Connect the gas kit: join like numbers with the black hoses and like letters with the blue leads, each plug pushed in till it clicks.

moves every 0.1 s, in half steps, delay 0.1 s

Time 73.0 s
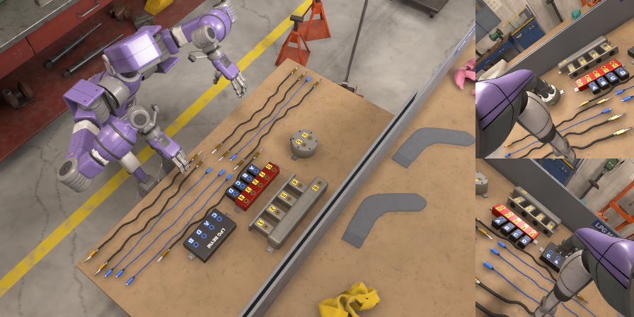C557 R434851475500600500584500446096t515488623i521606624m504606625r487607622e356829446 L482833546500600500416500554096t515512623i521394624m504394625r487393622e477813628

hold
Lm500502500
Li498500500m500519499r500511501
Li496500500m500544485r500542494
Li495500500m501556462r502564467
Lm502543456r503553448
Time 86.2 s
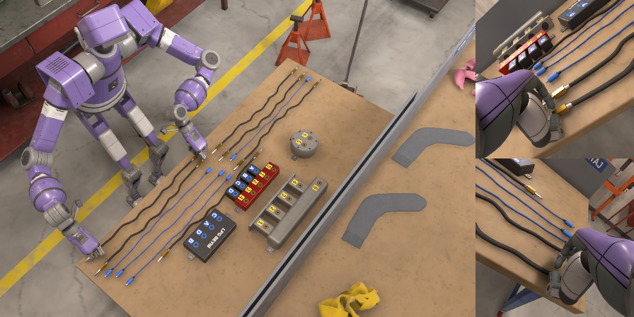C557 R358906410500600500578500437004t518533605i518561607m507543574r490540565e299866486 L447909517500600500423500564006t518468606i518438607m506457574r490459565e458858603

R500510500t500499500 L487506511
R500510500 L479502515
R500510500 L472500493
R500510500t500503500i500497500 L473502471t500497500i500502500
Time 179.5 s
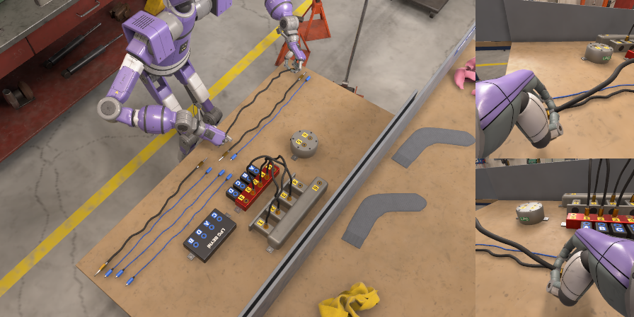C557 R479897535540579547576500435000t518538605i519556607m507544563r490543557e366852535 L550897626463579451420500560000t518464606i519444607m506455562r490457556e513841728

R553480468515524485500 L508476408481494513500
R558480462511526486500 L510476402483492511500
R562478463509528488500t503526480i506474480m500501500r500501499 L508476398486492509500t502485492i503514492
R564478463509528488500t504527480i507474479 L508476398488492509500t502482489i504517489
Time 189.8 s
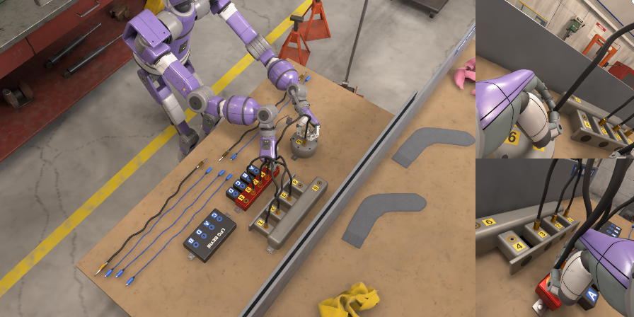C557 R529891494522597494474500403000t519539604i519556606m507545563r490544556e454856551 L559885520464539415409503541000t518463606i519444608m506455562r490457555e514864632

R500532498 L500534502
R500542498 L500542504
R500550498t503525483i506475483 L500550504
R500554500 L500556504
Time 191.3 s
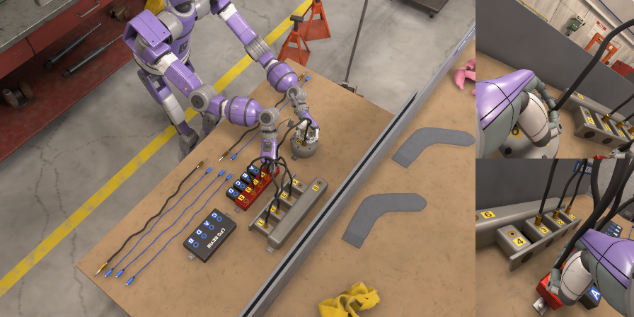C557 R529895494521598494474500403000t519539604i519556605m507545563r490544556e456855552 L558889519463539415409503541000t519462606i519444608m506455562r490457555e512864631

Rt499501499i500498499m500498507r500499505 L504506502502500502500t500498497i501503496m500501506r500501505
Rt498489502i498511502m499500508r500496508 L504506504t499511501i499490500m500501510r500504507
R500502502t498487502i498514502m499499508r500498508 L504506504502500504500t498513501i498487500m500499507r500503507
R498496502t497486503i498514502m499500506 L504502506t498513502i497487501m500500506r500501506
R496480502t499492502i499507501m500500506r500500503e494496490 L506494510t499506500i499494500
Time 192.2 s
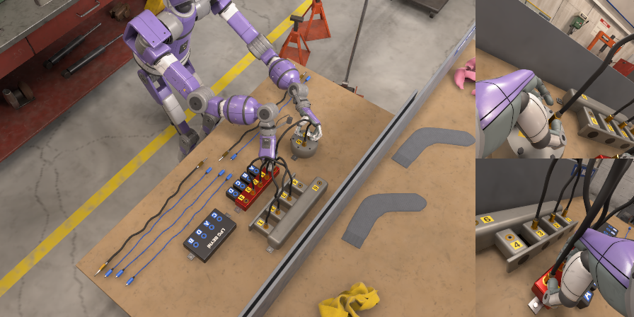C557 R526889495520598495475500403017t517525606i517569608m506543576r490540566e453856550 L560888524464540416408500539017t517475607i517431608m506456574r490460566e516866638

R440480535502478504500t500501500i500499500 L475496577522486493500t500498500i500501500m499500500r500500501
R432488539502474504500t500503498i500495498m500500498r500500499 L476494589526486489500t500495498i501506498m500500499r500500499
R430494539500470506500t501510497i501490496m500500497r500500497 L480494597530490489500t500502501i500499501m500500501r500500501
R434500535500468506500t500499500i499501500m501500500r500500501 L486494601532494489500
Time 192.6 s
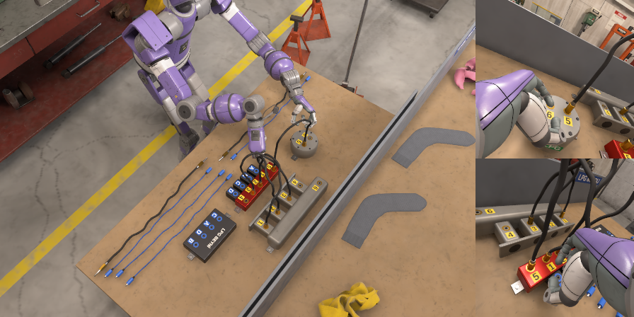C557 R515884502518598499492500400013t517527606i518567607m506544574r490540566e440866546 L556887540474555420405500531011t517471606i518434607m506456574r490460566e514876654

R443504530500466506500m500500501r500500501e427526483 L491494604534500489500
R451506522500466508500t500494502 L498494602536506490500
R453508518500466508500 L504494602536510490500
R457508516500466506500 L510494603534514489500
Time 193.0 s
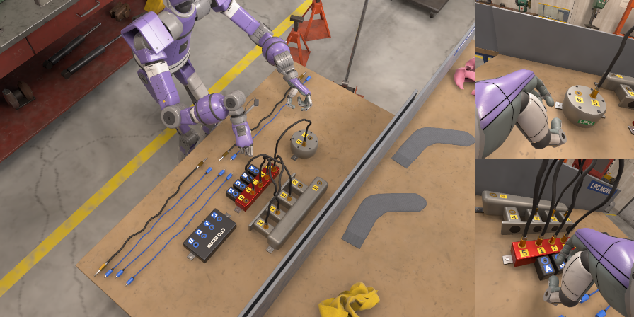C557 R502884509514599501517499401013t517527606i517567607m506544574r490540566e425872543 L554886563481574436404501529013t517473606i518433607m506456574r490460566e518875670

R459508514500466506500 L514496603534516489500
R461508512500468506500 L518496601532518489500
R464508510498468506500 L520498599531520487500
R466506511498468506500 L522502599531520487500e517448575
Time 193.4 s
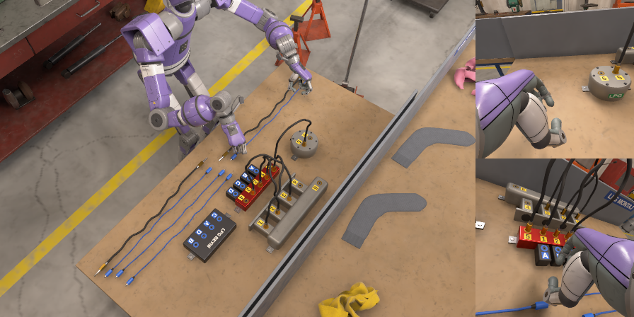C557 R492886512508600503541499409014t518527606i517567607m506544574r490540566e412874541 L557886586483589458408501539014t517473606i518433607m506456574r490460566e523868685

R463506512498468506500 L524502601531520487500
R463506512498466506500 L526504601529522485500
R465506513496466506500 L524508599527522483500
R468506511496470504500 L522508591525518483500
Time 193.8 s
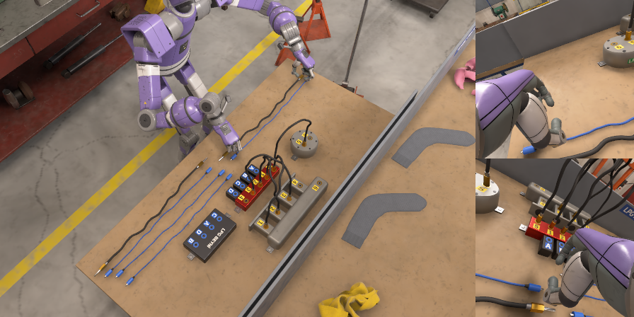C557 R485887515504600502562500422014t518527606i517567607m506544574r490540566e401873539 L562887608489597480415501552014t517473606i518433607m506456574r490460566e525857701

R472506509498474504500 L519508579523516485500
R480504505500480504500 L513508559516512491500
R488504503500486502500 L510504538510506494500
L505502518506502496500
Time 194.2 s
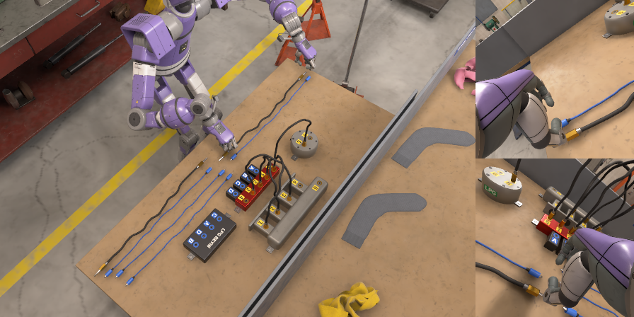C557 R478888516500600500577500436014t518527606i517567607m506544574r490540566e391871538 L566888626498600497422500562014t517473606i518433607m506456574r490460566e523847714

L502502506
R500500500
hold
R500502500t500502500i500498500 L498502498t500498500i500502500
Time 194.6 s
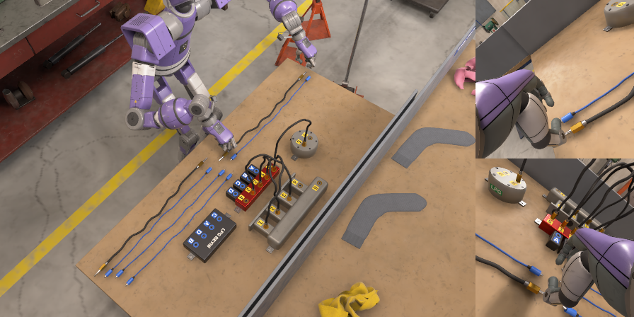C557 R478888517500600500578500438014t518527606i517567607m506544574r490540566e390871538 L567889629500600500422500563014t517473606i518433607m506456574r490460566e522846715

R500524508t500503499i500498499 L492522494t500495498i500505498m500500499r500500499
R501550516t501512496i502489496m500500498r500500498 L482550489t500498500i500501500m500501500r500500499
R503572520t500501500i500498500m500499500r501500500 L476572489t500494498i501505498m500500499
R503580520t501509496i502491496m500500498r500500498 L478576489t501488495i502511495m500500497r500500497
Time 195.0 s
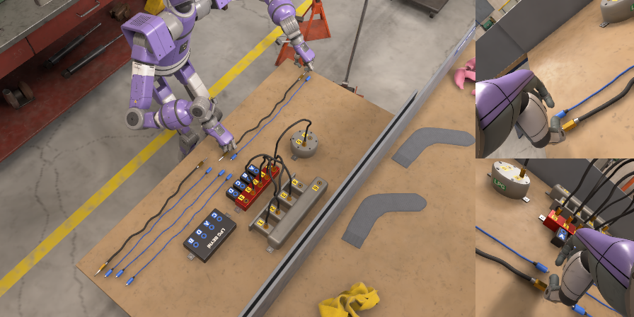C557 R478895519500600500578500438005t518533604i518562605m506544573r490540565e389873540 L565896627500600500422500563009t518470606i518436607m506457574r490460566e522848715

R501568512t499495502i499504502m500500501r500500501 L486556491t500501500i500501500m500499500r500500501
R500552506i499503502 L494530496t500504502i499496502m500500501r500500501
R500526500 L500512500
R500508502 L500510500i499496502
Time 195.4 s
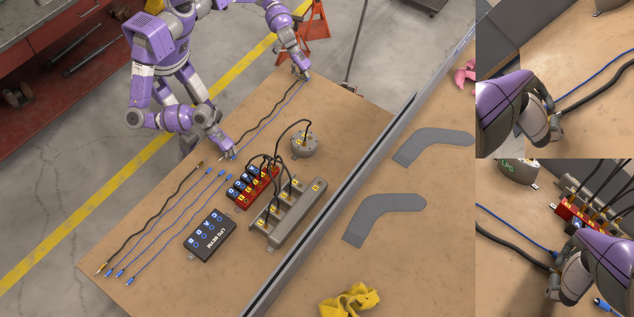C557 R478909521500600500578500438008t517531606i518563607m506543574r490540566e386878546 L562906626500600500422500563006t518468605i518438607m506456574r490460566e519854713

R488502509e486494499 L500510500
R479504517i500501500 L500510500t500501500
R489502516 L500510500
R504502510 L500510500
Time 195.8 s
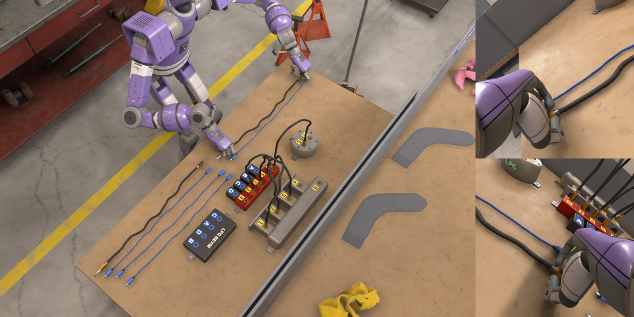C557 R476909523500600500578500438010t517529606i518564608m506543574r490540566e383877546 L562908626500600500422500563009t518470606i518435608m506457574r490460566e519855713

R510502504
L500502500
R500500500
hold
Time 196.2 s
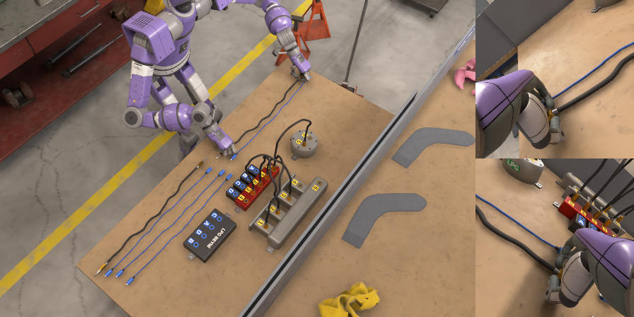C557 R477910524500600500578500438010t517529606i518565608m506543574r490540566e384878547 L562909626500600500422500563010t518471606i518435608m506457574r490460566e519856713

hold
R500502500498504500500 L500504500
R500504498498510500500t500502500i500498500 L500508500t500498500i500502500
R500504500500508500500t500505500i500495500 L500508500t500495500i501505500
R500504500 L500506502
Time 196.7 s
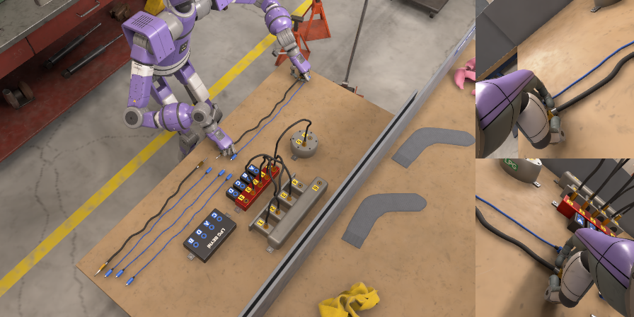C557 R477910524500600499576499435010t517529606i518564608m506543574r490540566e385879548 L562910626500600500422500563009t518470606i518436608m506457574r490460566e519856713

Ri500495500 L500504502i501505500
Ri501495500 Li500505500
Rt500501500i500495500 Lt500501500i500501499
Rt500502500i500500499 Lt501492495i502510494m500500499r500500499
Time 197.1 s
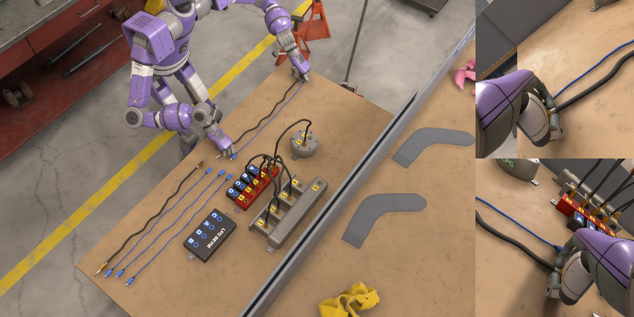C557 R477910524500600500575500434002t517534606i518559608m506543574r490540566e385879548 L562910626500600500422500563003t518466606i518440608m506457574r490460566e518856713

Rt501505497i501494496m500500499r500500499 Lt502481488i504520487m500500497r500500497
Rt502512493i503488492m500500497r500500497 Lt504473481i506526480
R500496500t502514491i503485491 L500498500t503475483i505524482m500500497r500500497
R500492500t502514492i503486492m500500497r500500497 L500494500m500500497r500500497
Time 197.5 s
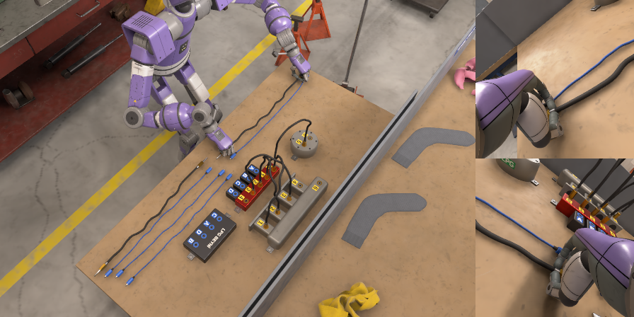C557 R477910524500600500575500434000t518536605i519557607m506543573r490540565e385879548 L562910626500600500422500563000t518463604i519444606m506456572r490460563e518856713

R500492500t501512494i502488494m500500497r500500497 L500494500m500500497
Ri502488494m500500497 Lt503478486i505523484m500500497r500500497
Ri502487493m500500497r500500497 Lt502482489i504520487m500500497r500499497
Rt501513493m500500497r500501497 Lt502485491i503517490m500500497
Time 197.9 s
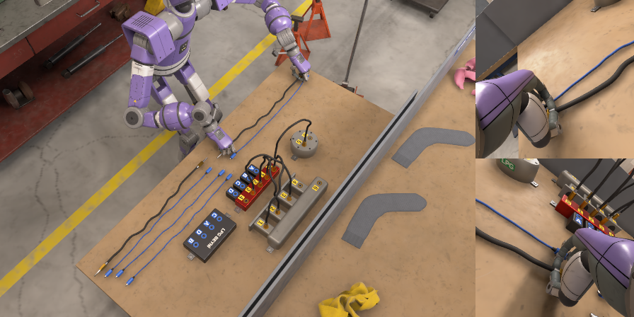C557 R477909524500600500575499434000t518536606i521556607m506543569r490540561e385879548 L562910626500600500422500563000t518462605i519444607m506456568r490460560e519856713

Lt502488493i503514492m500500497r500499497
Ri503487492m500500497r500501498 Lm500500497
R500498500502500498500 L500498500498502502500
R500496500506500496500i503486492m500501498r500501498 L500496500494502504500m500499498r500499499
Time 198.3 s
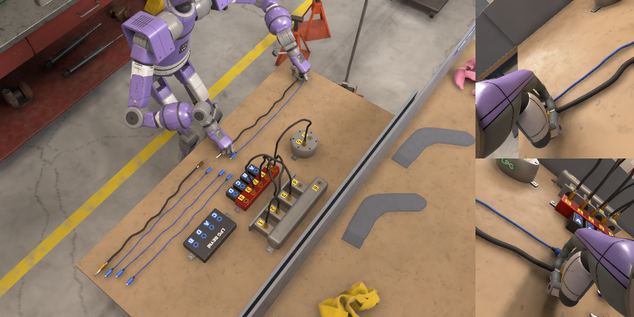C557 R477909524500600500575500434000t517536606i519556608m506543566r490541558e385879548 L562909626500600500422500563000t518463605i519444608m507456564r490459557e519856713

R500492500512500491500 L500492500488500509500
R502488500517500485500 L498488498483500515500
R502484502521498481500 L498484498479500519500
R502482504525498477500 L496482498473500521500
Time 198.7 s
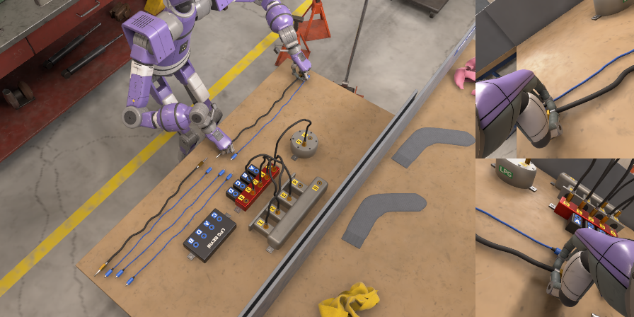C557 R477908525507599508575500434000t517536606i519555608m506544564r490542556e383878548 L562908625493599492423500563000t518463605i519444608m507455562r490458556e519853715

R504482506527500475500 L494482494471500523500
R506480508529500475500 L494480492471502525500
R510478508529500475500 L494478490473502525500
R510478508527500477500 L491476488471500523500e500488508
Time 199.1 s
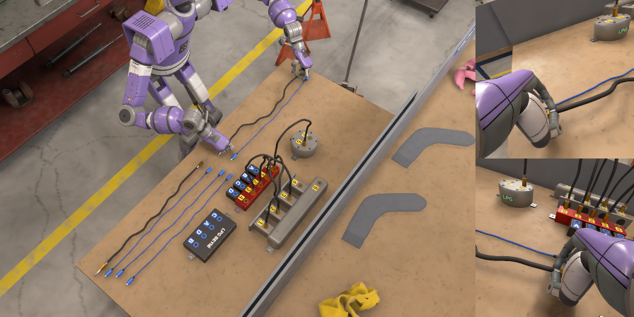C557 R478903527524593527576500435000t517536606i519555608m506544564r490542556e378877549 L560904624477593472423500564000t518463605i519444608m507455562r490458556e518849719

R510474508527500477500 L487476475471500523500
R512472505525502477500 L486478463475500521500
R514470499521504479500 L484478443477500519500
R514466495519506483500 L481476425479500519500
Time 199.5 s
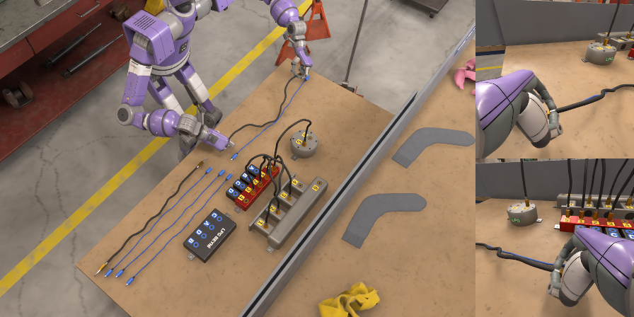C557 R481897529539581545575500434000t517536606i519555608m506544564r490542556e377879551 L557898618462581455423500564000t518463605i519444608m507455562r490458556e518850718

R516464493519508485500 L478474411481500517500
R516464493517508485500t502515491i503485491m500501499r500501500 L480474407483498513500t502484491i504517490r500499500
R518462495515508485500 L478476403485498511500t502481488i504519487
R520464497513508487500t502514492i503486491 L476474401485498511500
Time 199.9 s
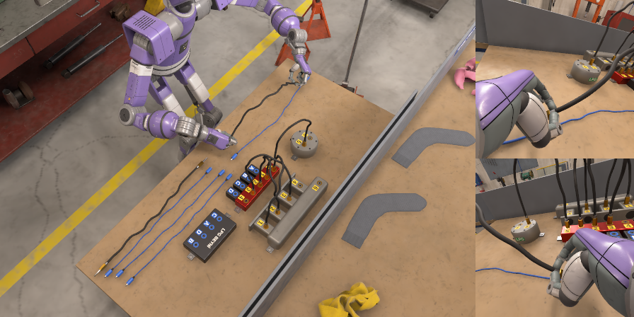C557 R485889528551568553572500430000t517536606i519555608m506545563r490542556e379880552 L553892599453568444423500564000t518463605i519444608m507455562r490457556e520860707

R518468497511508488500 L478476411488498509500t502485492i503516490m500499499r500500499
R516474499508508490500 L481480423490500508500t502487493i503514491m500499500
R512482501506506492500 L488486447492500506500
R508488500504504494500 L492490464494500504500
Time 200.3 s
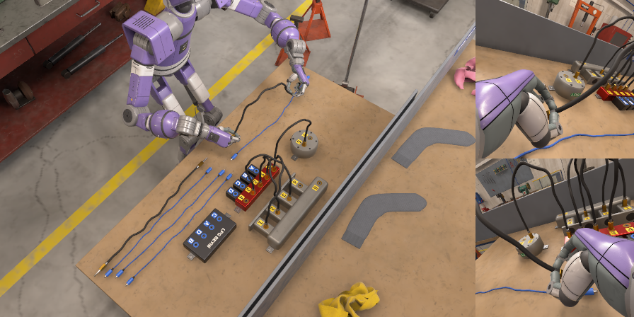C557 R489882527560559555568500426000t517536606i519555608m506545563r490543556e382882552 L548887580449559438423500563000t518463606i519444608m507455562r490457555e521867693

R504494500 L495496484r500500501
L498498494
hold
hold
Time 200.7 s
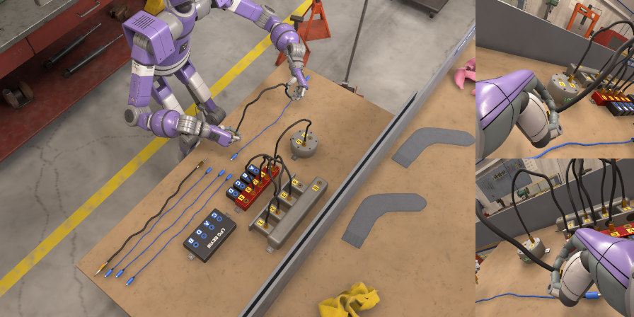C557 R491880527562556555566500425000t517536606i519555608m506545563r490543556e383882553 L547885575448556436423500563000t518463606i519444608m507454562r490457556e522868689

B501500500
B508500500
B523500500
B538501500
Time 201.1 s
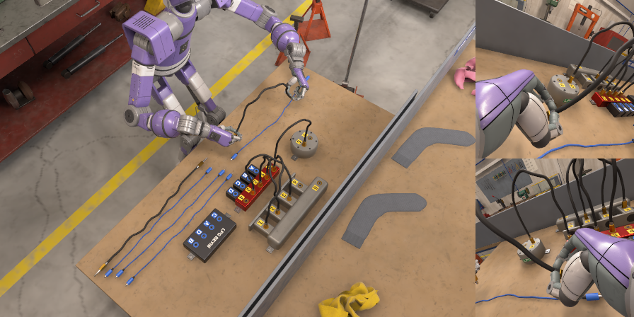C557 R492880526562556554566499425000t517536606i519555608m506545563r490543556e384882552 L548885574448556436423501563000t518463606i519444608m507454562r490457556e522868688

B549501500
B552501499
B546501499
L496498502500500500500 B535501500
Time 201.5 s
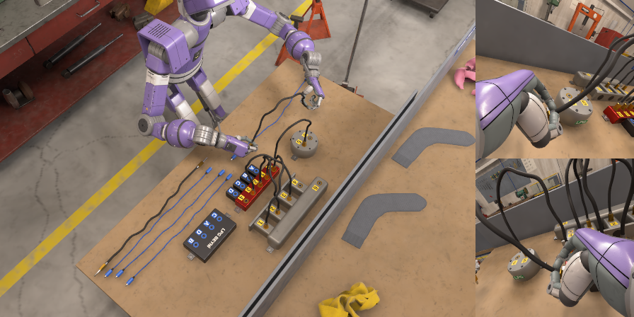C557 R509880513562556555566500425000t517536606i519555608m506545563r490543556e399882541 L565886561448556436423500564000t518463606i519444608m507454562r490457556e537868677

L496498504 B518500500
hold
hold
hold
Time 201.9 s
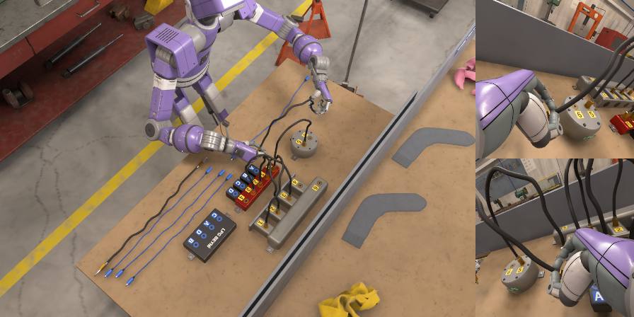C557 R514880509562556555566500425000t517536606i519555608m506545563r490543556e407882534 L571886556447556436423500564000t518463606i519444608m507454562r490457556e546868670

hold
hold
hold
hold
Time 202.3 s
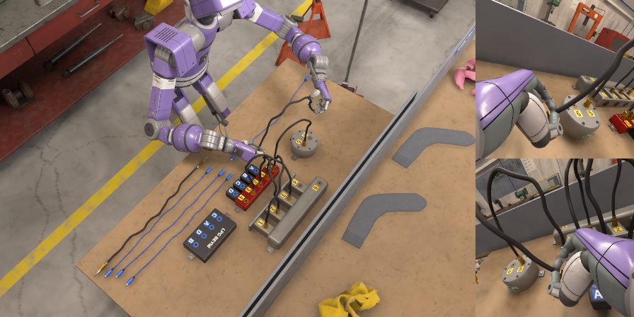C557 R514880509562556554566500425000t517536606i519555608m506545563r490543556e407882535 L570886557448556436423500563000t518463606i519444608m507454562r490457556e545868671

hold
R502496500502500498500 L499498488498500502500
R506492500502502496500 L493494474
R510484500504504494500 L488488455494500504500
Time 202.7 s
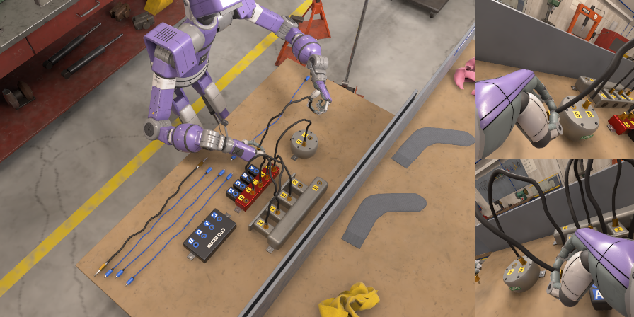C557 R514880509563555555566500425000t517536606i519555608m506545563r490543556e407882535 L570885555447555436423500563000t517463606i519444608m507454562r490457556e545869670

R514476501506506492500 L485484437492500508500
R518470501508506490500 L479484421490498510500
R520466499511506488500 L476482411488498509500t502485491i503516490
R518464499511508486500 L478484415488498509500
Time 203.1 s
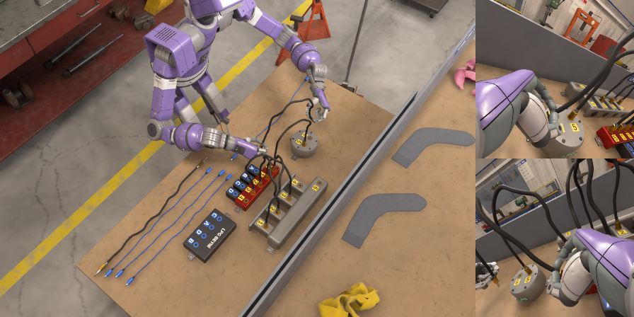C557 R518874509568548555563500422000t517536606i519555608m506545563r490543556e410883535 L566882540444548432423500563000t518463606i519444608m507454562r490457556e545871659

R514466501509506488500 L481488427490498508500t502482489i504518488
R512474503506504492500 L486492447492498506500t503479487i504520485
R508482500502504496500 L491496468t504477484i505523482
R504490500502502498500 L495500484498500502500i505522483
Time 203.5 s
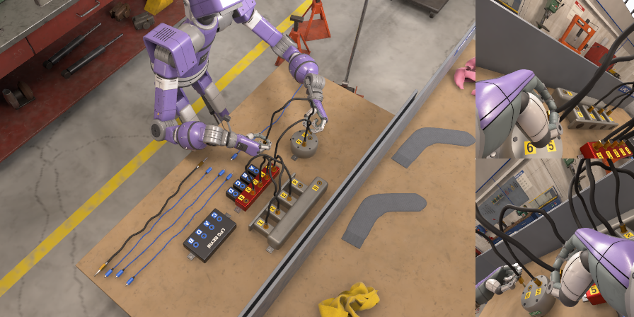C557 R521867509574540555559500420000t517536606i519555608m506545563r490543556e413885536 L562879526442540428422500563000t518463606i519444608m507454562r490457556e542873645

Lt502481488i504519486m500500499r500499499
L500500500t502485491i503515490
Lt502486492i503514491
hold
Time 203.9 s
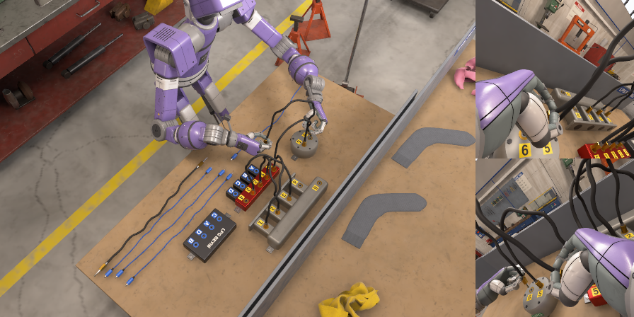C557 R521866509574539554559500419000t517536606i519555608m506545563r490543556e414885536 L562879525442539428422500563000t518463606i519445608m507454562r490456555e542874643

hold
hold
hold
hold
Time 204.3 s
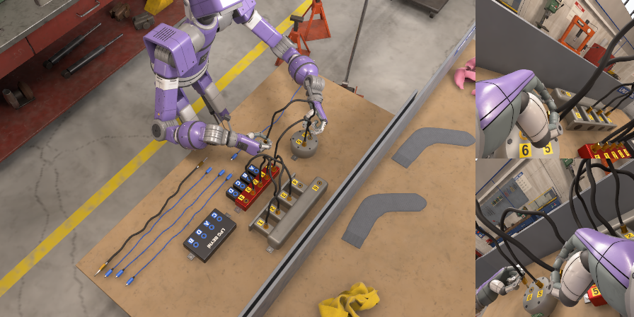C557 R521866509574539554559500419000t517536606i519555608m506545563r490543556e414885536 L562879525442539428422500563000t517463606i519444608m507454561r490456555e542874643

hold
Lm500500501r500501501
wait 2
L498510496502498502500
L498520494504498504500
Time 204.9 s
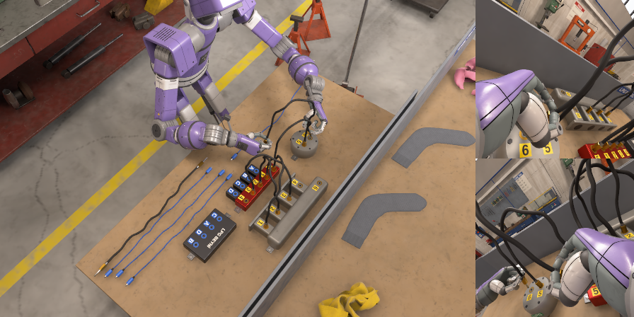C557 R521866509574539554559500419000t517536606i519555608m506545563r490543556e414885536 L562879525442539428422500563000t517463606i519444608m507454562r490457556e542874643

L498520496504498502500
L500514500
L500510502
L500508502500500500500
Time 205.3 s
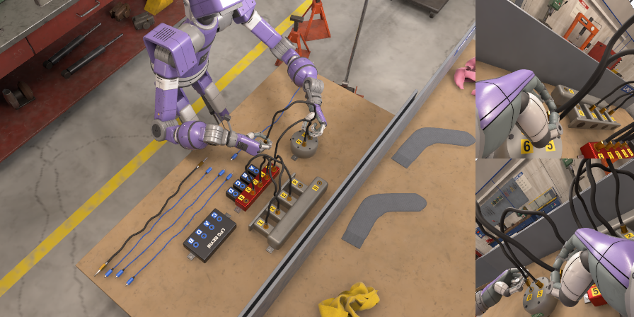C557 R521866509574539554559500419000t517536606i519555608m506545563r490543556e414885536 L562883524442539428421497562000t517463606i519444608m507454562r490457556e541874642

L500504500
hold
hold
hold
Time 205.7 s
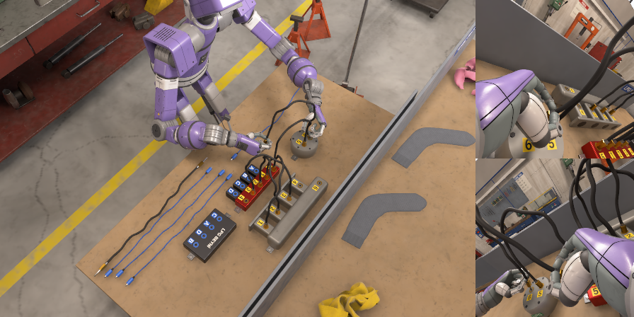C557 R521866509574539554559500419000t517536606i519555608m506545563r490543556e414885536 L562884524442539428421497562000t517463606i519444608m507454562r490457556e541875642

hold
L508500510
L515496519
L521498523t502485491i503516490
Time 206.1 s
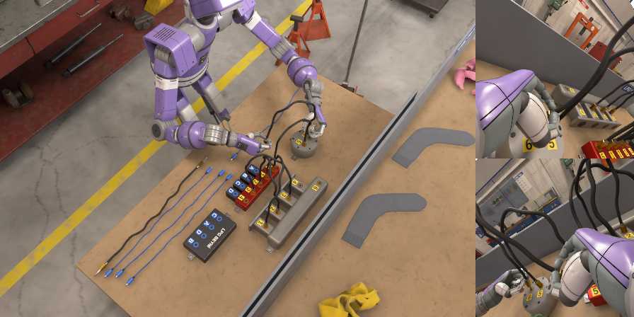C557 R521866509574539554559500419000t517536606i519555608m506545563r490543556e414885536 L562883525442539428421497562000t518463606i519444608m507454562r490457556e541875643

L521502523t502482489i504518487
L511504515t502485492i503515490r500500499
L504508504
R504500506498500502500 L500514500t502484491i503516489
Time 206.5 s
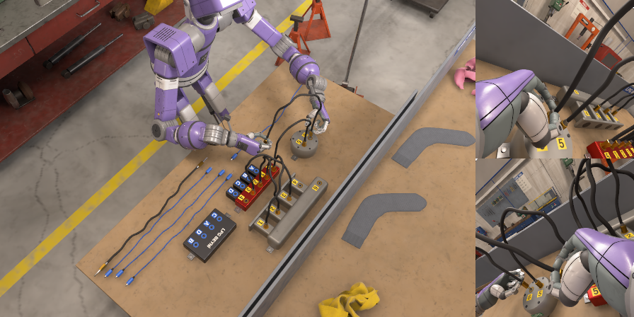C557 R521866509574539554559500419000t517536606i519555608m506545563r490543556e414885536 L566883529442539428421497562000t518463606i519444609m507454562r490457556e542874646

R511500513496500504500 L500520500t502481489i503519487
R523500525494500508500 L500528500t502479486i504521484r500500501
R534504538494502510500 L500534502t503476484i505523482
R548506544493504512500 L500534502t503474481i505525479
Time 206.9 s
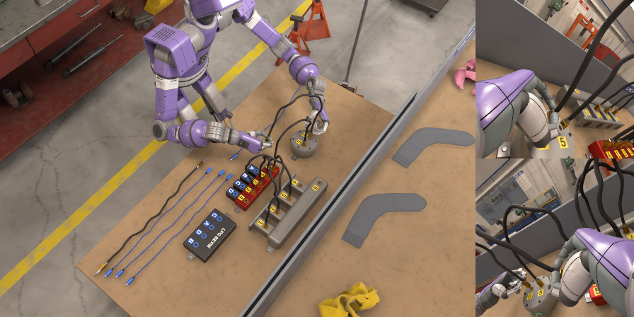C557 R523866512573543553559500419000t517536606i519555608m506545563r490543556e416885536 L565886528442539428421498562000t518463606i519445609m507454562r490457555e541875645

R560510543493506512500 L500542504t504472479i506526477
R573514529494512508500 L500548504
R580518511496516506500 L500554506
R578518495498520502500t502515491i503485490 L502536506
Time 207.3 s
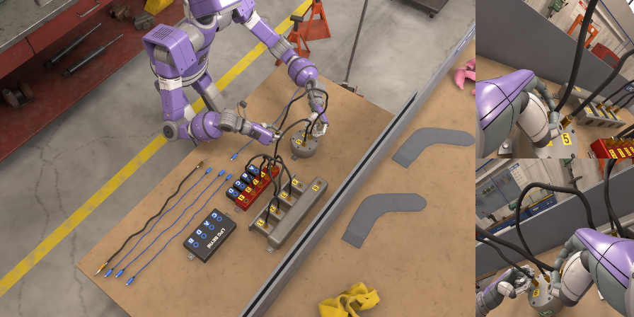C557 R535869520573550547554500416000t517536606i519555608m506545563r490543556e427887538 L565889528443538428421499562000t518463606i519444608m507454562r490457556e540876644

R577520479500524500500t503518489i504482488 L502534506
R576520463502526498500t503521487i504480486 L504522504
R572516453502526496500t504523484i505478483e552488500 L504508504e510494508
R566514445502526494500t504526481i506476480e541478480 L504506504
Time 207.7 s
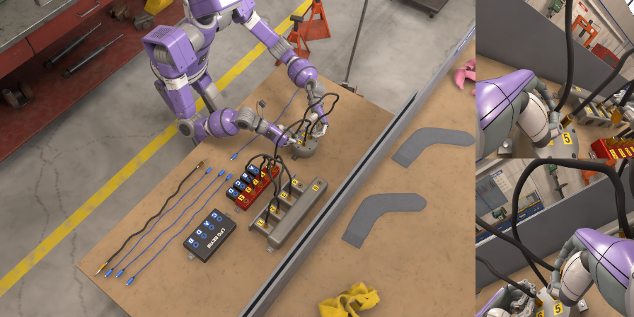C557 R551873516579550535540500408000t517536606i519555608m506545563r490543556e443888544 L565889528443538428421499562000t518463606i519444608m507454562r490457556e540876644

R559512439500528494500t505528479i507474477e537472476
R555510436500528494500e537468476
R551510432500528494500e539464472
R547510428500528494500e543464476
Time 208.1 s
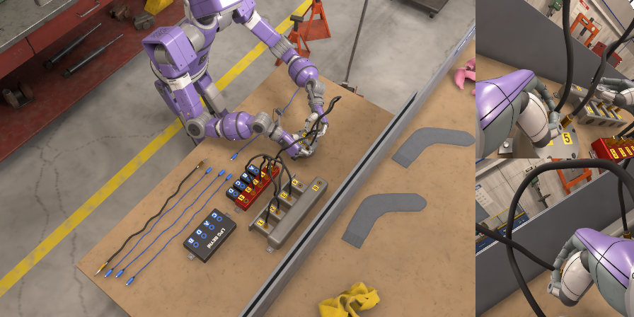C557 R565875503586547519522500402000t517538605i519555608m506545563r490543556e452883539 L565889528443539428421498562000t518463606i519444609m507454562r490457556e541875645

R545508428500528494500e547460480
R545506426500528494500e551454480
R539504426500528494500e558454493
R533504433500524496500e560460507
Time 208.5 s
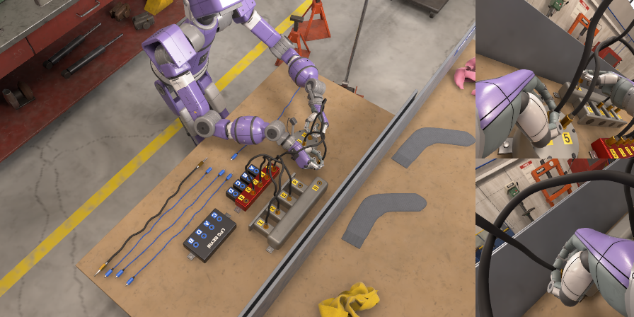C557 R575876487591542501502499400000t517538605i519555608m506545563r490543556e462874534 L565889528443539428421498562000t518463606i519444609m507454562r490457556e541876645

R530502445500520496500e558460513
R522504459500516498500e544466510
R513502475500512498500
R507502486
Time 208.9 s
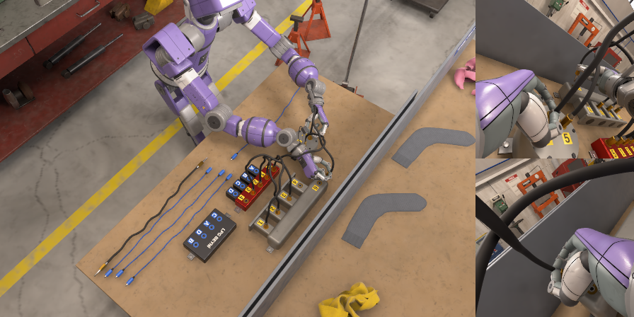C557 R581877475591539488487499401000t516538605i519555608m506545563r490543556e473865536 L565889528443539428421498562000t518463606i519444609m507454562r490457556e541875645

hold
hold
hold
hold
